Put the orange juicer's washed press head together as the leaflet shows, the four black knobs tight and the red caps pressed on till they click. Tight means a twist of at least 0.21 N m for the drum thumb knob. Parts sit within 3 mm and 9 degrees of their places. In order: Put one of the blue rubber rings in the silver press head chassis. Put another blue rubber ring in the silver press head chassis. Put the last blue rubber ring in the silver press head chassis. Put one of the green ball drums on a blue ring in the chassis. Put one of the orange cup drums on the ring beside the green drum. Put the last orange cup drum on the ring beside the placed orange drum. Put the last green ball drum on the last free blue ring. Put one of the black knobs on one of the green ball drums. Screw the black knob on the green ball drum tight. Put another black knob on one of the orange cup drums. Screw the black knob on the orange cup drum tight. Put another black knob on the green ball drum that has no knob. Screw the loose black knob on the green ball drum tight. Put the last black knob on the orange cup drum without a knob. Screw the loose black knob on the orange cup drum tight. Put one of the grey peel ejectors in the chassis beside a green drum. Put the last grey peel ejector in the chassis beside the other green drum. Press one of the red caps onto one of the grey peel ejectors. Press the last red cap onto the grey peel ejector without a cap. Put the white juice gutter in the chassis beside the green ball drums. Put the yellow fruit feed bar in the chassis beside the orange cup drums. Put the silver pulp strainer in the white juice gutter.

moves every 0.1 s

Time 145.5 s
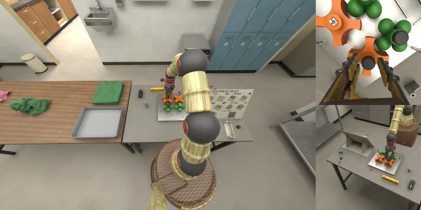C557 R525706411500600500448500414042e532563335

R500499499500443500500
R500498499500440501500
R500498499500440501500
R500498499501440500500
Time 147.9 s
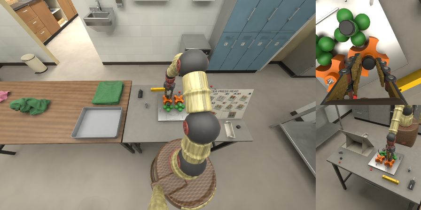C557 R525706411500600500409500542030e532563335

hold
hold
hold
hold
R500498499500523500500
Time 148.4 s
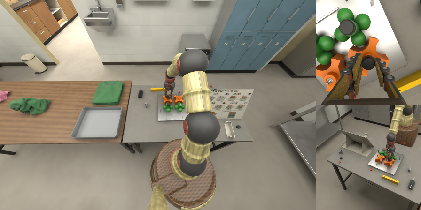C557 R525706411500600500409500542029e532563335

R500498499500546500500
R500498499500559500500
R500498499500560500500
R500498499500560500500
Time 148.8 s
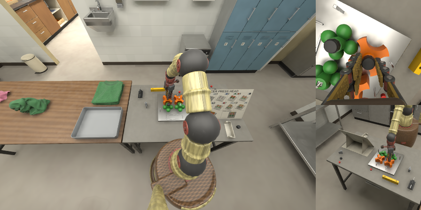C557 R525706411500600500450500587029e532563335

R501498499500560500500
R501498499500560500500
R501498499500560500500
R500498499500559500500
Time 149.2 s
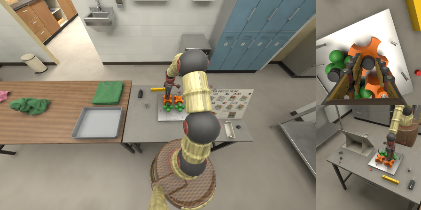C557 R525706411500600500541500591029e532563335

R500498499500559500500
R500498499500560500500
R500498499500560500500
R500498499500560500500
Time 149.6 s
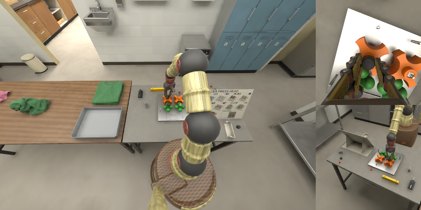C557 R525706411500600500595500531029e532563335

R500498499500560500500
R500498499500560500500
R500498499500560501500
R500498499500560501500
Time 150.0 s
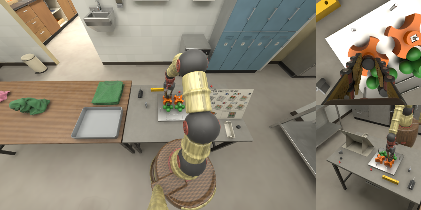C557 R525706411500600500591500459029e532563335

R500498499500560500500
R500498499500560500500
R500498499500560500500
R500498499500560500500
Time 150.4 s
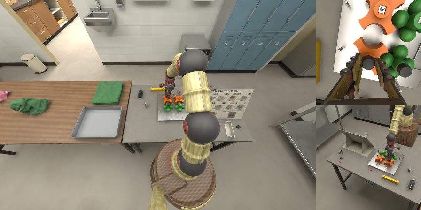C557 R525706411500600500520500402029e532564335

R500498499500560500500
R500497499500560500500
R500497499500556500514
R500497499500536500512
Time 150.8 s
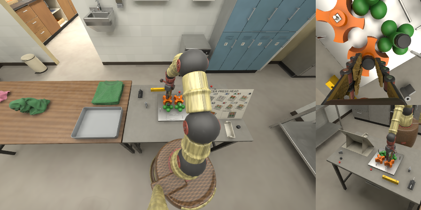C557 R525706411500600500442500419029e532563335

R500497499500515500500
hold
hold
hold
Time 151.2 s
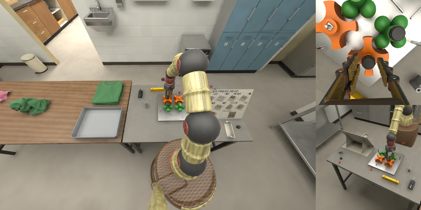C557 R525705411500600500432500427041e532563335

R500499499500496500500
R500499499500476500500
R500499499500455500500
R500498498500443500500
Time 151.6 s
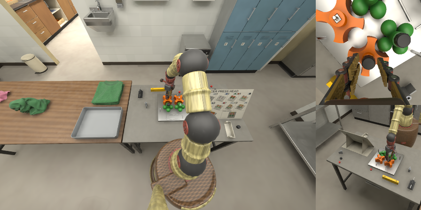C557 R525706411500600500448500414041e532564335

R500498498500441500500
R500498499500440500500
R500499499500440500500
R500498499500440500500
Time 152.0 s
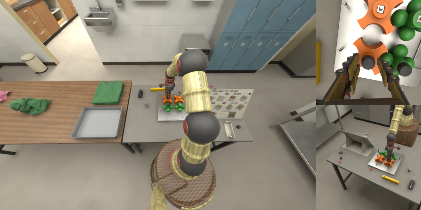C557 R525706411500600500528500404041e532564335

R500498499500440501500
R500498499500440501500
R501499499501441500500
R500499499501441500500
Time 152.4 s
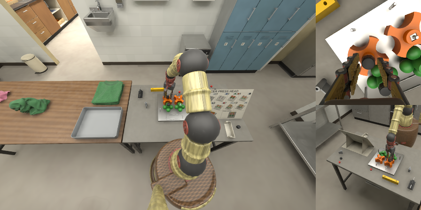C557 R525706411500600500594500466041e532563335

R500498499500440500500
R500498499500440500500
R500498499500440500500
R500498499501440500500
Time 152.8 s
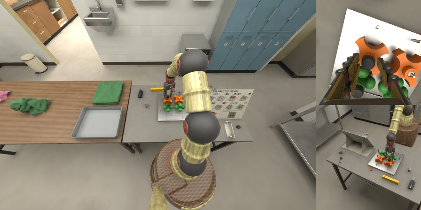C557 R525706411500600500588500548041e532564335

R500498499501440500500
R500498499500441500500
R500499499500441500500
R500499499500440500500
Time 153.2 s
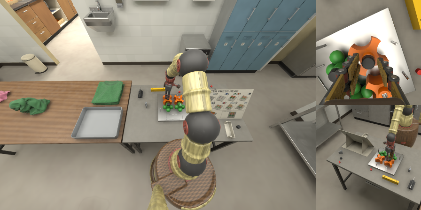C557 R525705411500600500524500597041e532564335

R500499498501440500500
R500498499501440500500
R500498499500440500479
R500498499500440500500
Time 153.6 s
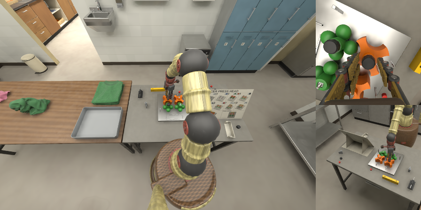C557 R525706411500600500443500582041e532564335

R500498499500444500500
R500498499501464500500
R500498499500485500500
hold
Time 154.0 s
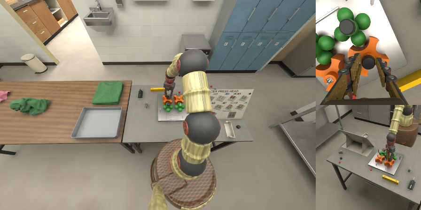C557 R525706411500600500409500542032e532563335

hold
hold
hold
hold
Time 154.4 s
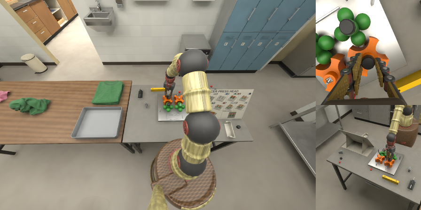C557 R525706411500600500409500542029e532564335

R501498498500524500500
R501498498500547500500
R501498498500560500500
R501498498500560500500
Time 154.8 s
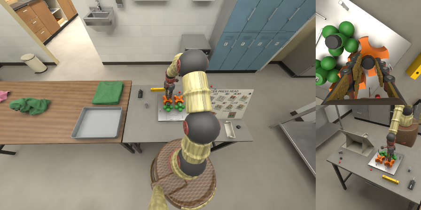C557 R525706411500600500450500587029e532563335

R501498498500561500500
R500498498500561500500
R500498498500561500500
R500498498500560500500
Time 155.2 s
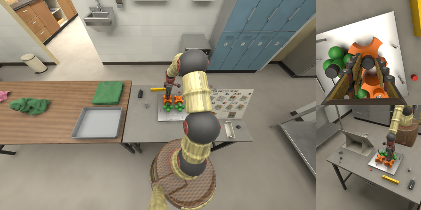C557 R525706411500600500531500595029e532563335

R500498498500560500500
R500498498500560500500
R500498498500560500500
R500498499500560500500
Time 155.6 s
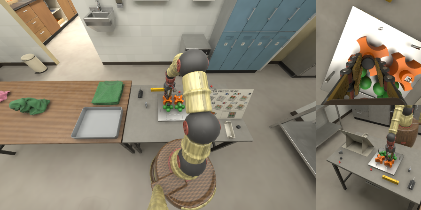C557 R525706411500600500587500550029e532563335

R500498499499560500500
R500498499499560500500
R500498499500560500500
R500498499501560500500
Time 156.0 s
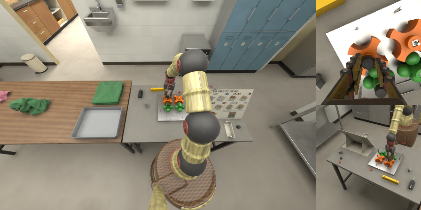C557 R525706411500600500591500459029e532564335

R500498499500560500500
R500498499500560500500
R500498499500560500500
R500498499500560500500
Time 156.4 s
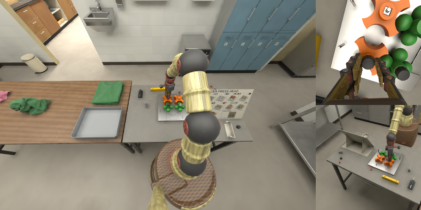C557 R525706411500600500530500405029e532564335

R500498500500560500500
R500498500500560500500
R500498500500560500500
R500497500500556500514
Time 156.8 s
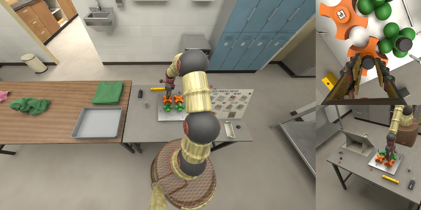C557 R525706411500600500450500414029e532563335

R501497499500536500512
R501497499500515500500
hold
hold
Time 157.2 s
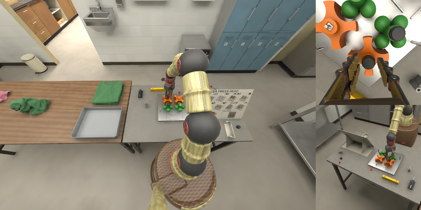C557 R525705411500600500432500427041e532563335

hold
R500499499500496500500
R500499499500476500500
R500499499500455500500
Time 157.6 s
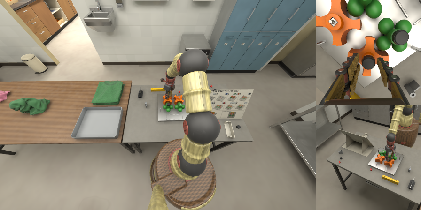C557 R525706411500600500448500414042e532563335

R500498499500443500500
R500498499500441500500
R500498499501440500500
R500499499501440500500
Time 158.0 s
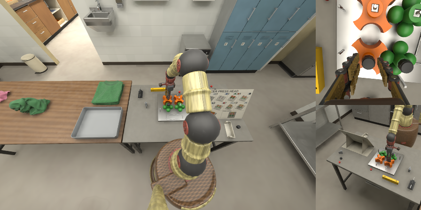C557 R525706411500600500528500404042e532563335

R500498499500440500500
R500498499500440500500
R500498499500440500500
R500499498500441500500
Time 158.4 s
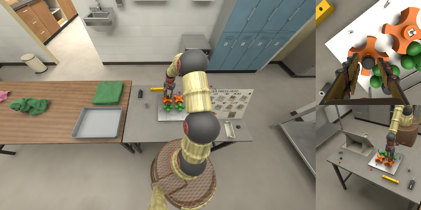C557 R525706411500600500590500457042e532563335

R500498499500441500500
R500498499501440500500
R500498499501440500500
R500499498500440500500
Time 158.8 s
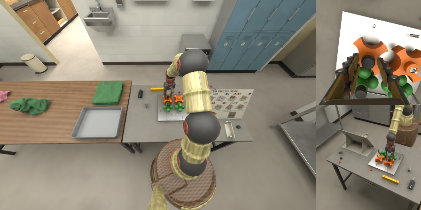C557 R525706411500600500592500538042e532563335

R500498499500440500500
R500498500500440500500
R500498500501441500500
R500499499501441500500
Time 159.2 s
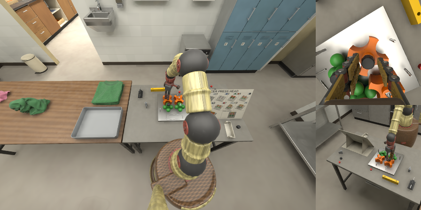C557 R525705411500600500543500590042e532564335

R500498498500440500500
R500498498500440500500
R500498499500440500500
R500499499501440500479
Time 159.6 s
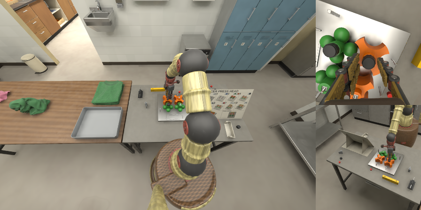C557 R525706411500600500462500592042e532564335

R500498499501440500500
R500498499500444500500
R500498499500464500500
R500499499500485500500
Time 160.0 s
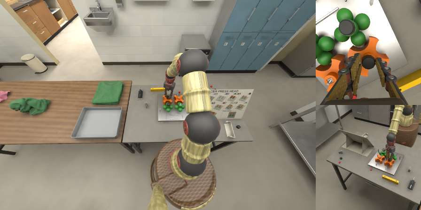C557 R525705411500600500410500544034e532564335

hold
hold
hold
hold
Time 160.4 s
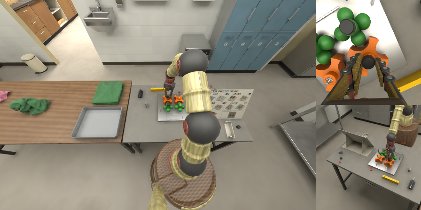C557 R525706411500600500409500542030e532563335

R500498498500524500500
R500498498500547500500
R501498499500559500500
R501498499500560500500
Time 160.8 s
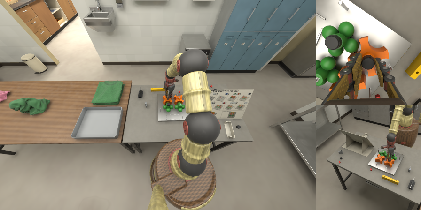C557 R525706411500600500450500587029e532563335

R501498499500560500500
R501498499499560500500
R501498498499560500500
R501498498500560500500
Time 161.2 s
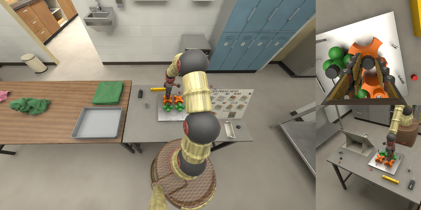C557 R525706411500600500531500595029e532563335

R500498498500560500500
R500498498500560500500
R500498498499560500500
R500498498499560500500
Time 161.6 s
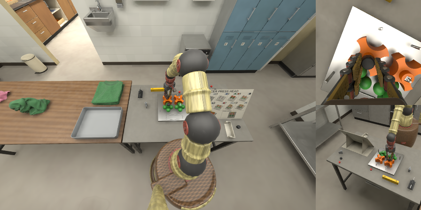C557 R525706411500600500591500541029e532563335

R500498498500560500500
R500498498500560500500
R500498498500560500500
R500498499500560500500
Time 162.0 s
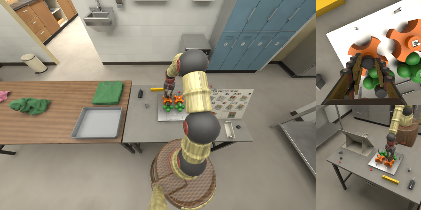C557 R525706411500600500591500459029e532563335

R500498499500560500500
R500498499500560500500
R500498499500560500500
R500498499500560500500
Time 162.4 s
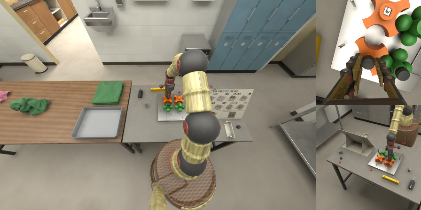C557 R525706411500600500540500409029e532564335

R500498499500560500500
R500498499500560500500
R500498499500560500500
R501498499500557500500
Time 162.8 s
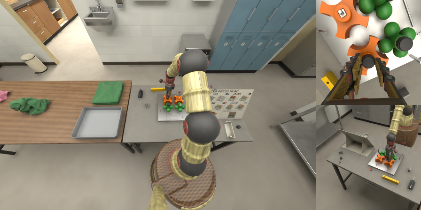C557 R525706411500600500451500413030e532564335

R502498498500538500500
hold
hold
hold
R500498499500500499515
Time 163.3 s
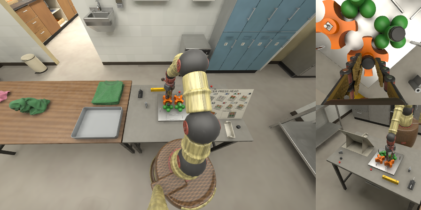C557 R525706411499600500432500427030e532563335

R500498499500500499512
hold
hold
hold
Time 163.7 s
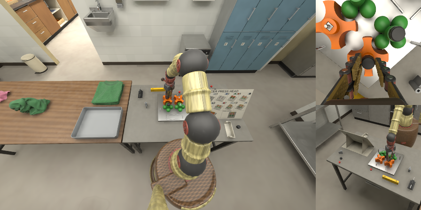C557 R525706411500600500432500427031e532563335

hold
hold
hold
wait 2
R501490499
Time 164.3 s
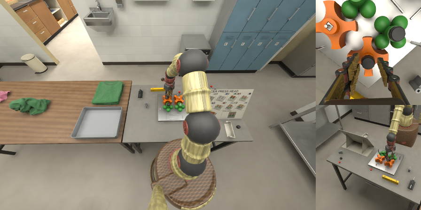C557 R525706411500600500432500427042e532563335

R501483498500500500509
R504479495501498500500
R508484486500494500500
R517488475500489500500
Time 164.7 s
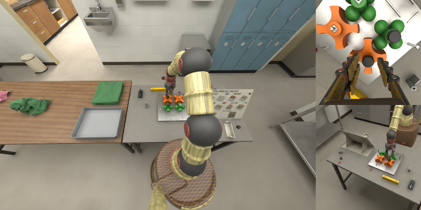C557 R527699409500600501435501424042e533559330

R526492463499485500500
R532495455500482500500
R534497452500481500500
R535499450500480500500
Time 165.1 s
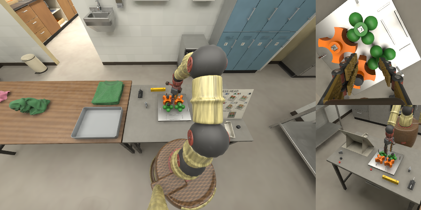C557 R538697393500600501454501411051e538552320

R535499450499480500500
R535499451499480499500
R536499452499480499500
R539499453499480499500
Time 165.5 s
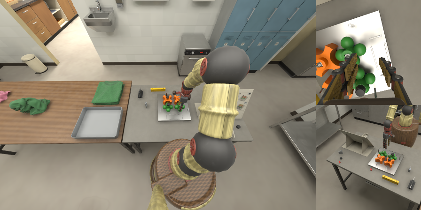C557 R552698374499600501481501402051e544547308

R542498456499480499500
R545498461499481499500
R548499465499481499500
R552499470499480499500
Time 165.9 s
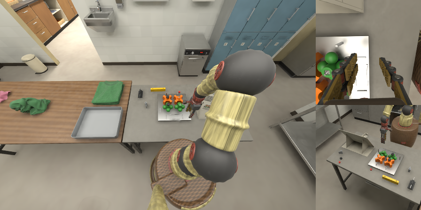C557 R567697359499600501505501400051e550544299

R555499474499480499500
R557499480500480499500
R559499485500480499500
R560499490499480498500
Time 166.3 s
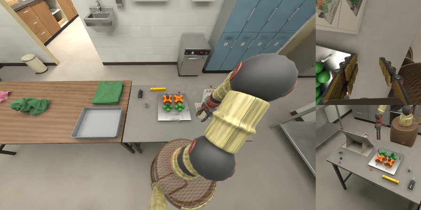C557 R592698349498600501536502407051e559545296

R561498494499480498500
R560498496499480498500
R560498496500480498500
R561498496500480498500
